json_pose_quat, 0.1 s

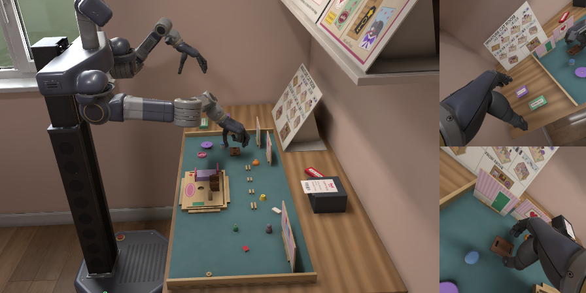R 546 48 866, 0 0 -100, 100 -4 0, 56, tips 15 12 124, 24 82 125, 6 82 125, -10 40 66, -21 39 60. L 367 368 1090, 0 0 -100, -100 0 0, 96, tips 15 12 123, 21 -106 124, 4 -106 125, -13 -107 122, -28 -104 102. Base. Camera 479 -1437 1697, 0 87 -49, 100 -2 -4
{"right": {"position": [0.546, 0.048, 0.866], "rotation": [0.000, 0.720, 0.694, 0.001], "gripper": 0.056, "thumb": [0.015, 0.012, 0.124], "index": [0.024, 0.082, 0.125], "middle": [0.006, 0.082, 0.125], "ring": [-0.010, 0.040, 0.066], "little": [-0.021, 0.039, 0.060]}, "left": {"position": [0.367, 0.368, 1.090], "rotation": [0.002, 0.707, -0.707, 0.000], "gripper": 0.096, "thumb": [0.015, 0.012, 0.123], "index": [0.021, -0.106, 0.124], "middle": [0.004, -0.106, 0.125], "ring": [-0.013, -0.107, 0.122], "little": [-0.028, -0.104, 0.102]}, "base": [0.000, 0.000, 0.000]}

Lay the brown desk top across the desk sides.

{"right": {"position": [0.545, 0.049, 0.850], "rotation": [0.000, 0.711, 0.703, 0.000], "gripper": 0.055, "ring": [-0.010, 0.041, 0.066]}, "left": {"rotation": [0.001, 0.707, -0.707, 0.000]}}
